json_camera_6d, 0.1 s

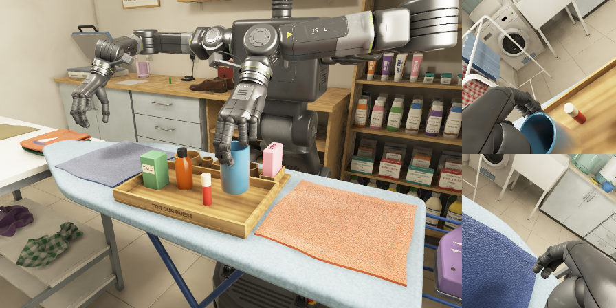R -406 -99 930, 7 96 29, -55 28 -79, 51, tips 15 14 124, 24 79 125, 7 80 125, -10 40 66, -22 39 60. L 7 -2 625, 1 93 38, 45 -34 83, 53, tips 15 -11 124, 24 -79 125, 6 -79 125, -10 -40 60, -21 -40 54. Base. Camera 1234, -2 -93 -37
{"right": {"position": [-0.406, -0.099, 0.930], "rotation": [0.835, 0.105, -0.541, -0.547, 0.277, -0.790], "gripper": 0.051, "thumb": [0.015, 0.014, 0.124], "index": [0.024, 0.079, 0.125], "middle": [0.007, 0.080, 0.125], "ring": [-0.010, 0.040, 0.066], "little": [-0.022, 0.039, 0.060]}, "left": {"position": [0.007, -0.002, 0.625], "rotation": [-0.893, -0.157, 0.421, 0.449, -0.342, 0.825], "gripper": 0.053, "thumb": [0.015, -0.011, 0.124], "index": [0.024, -0.079, 0.125], "middle": [0.006, -0.079, 0.125], "ring": [-0.010, -0.040, 0.060], "little": [-0.021, -0.040, 0.054]}, "base": [0.000, 0.000, 0.000]}

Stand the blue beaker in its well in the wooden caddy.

{"right": {"position": [-0.406, -0.100, 0.930], "rotation": [0.835, 0.105, -0.541, -0.547, 0.277, -0.790], "gripper": 0.051, "thumb": [0.015, 0.014, 0.124], "index": [0.024, 0.080, 0.125], "middle": [0.007, 0.080, 0.125], "ring": [-0.010, 0.040, 0.066], "little": [-0.021, 0.039, 0.060]}, "left": {"position": [-0.022, -0.027, 0.665], "rotation": [-0.893, -0.149, 0.424, 0.449, -0.339, 0.827], "gripper": 0.038, "thumb": [0.016, -0.025, 0.123], "index": [0.023, -0.071, 0.124], "middle": [0.006, -0.072, 0.123], "ring": [-0.010, -0.041, 0.057], "little": [-0.021, -0.040, 0.053]}, "base": [0.000, 0.000, 0.000]}
